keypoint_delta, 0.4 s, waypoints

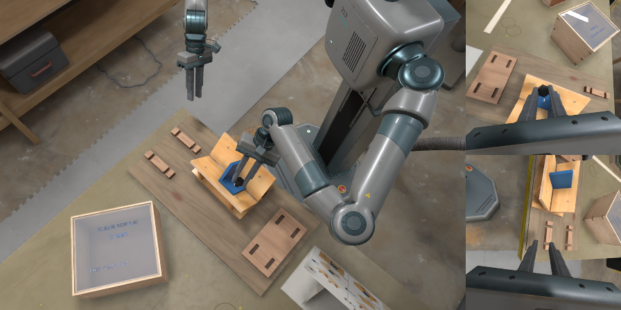R -124 1069 753, -6 87 -49, -64 -41 -64, 29. L 40 1065 419, -37 85 -36, -91 -26 32, 26. Base. Camera 1254, 1 90 43, 100 -2 0

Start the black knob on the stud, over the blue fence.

R501500500498500500498499500 L528577568494466454444464482 B501500500
